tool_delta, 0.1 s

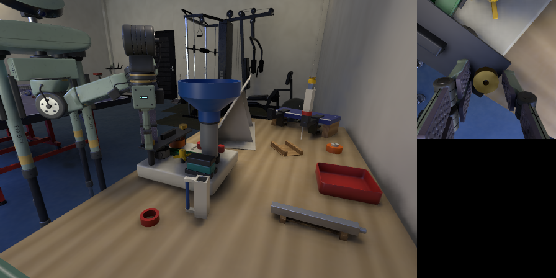R -162 193 535, 0 100 0, 22 0 -97, 36. Base. Camera 313, 0 34 94, 100 0 0

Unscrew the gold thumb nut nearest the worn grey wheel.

R500500500500500558500
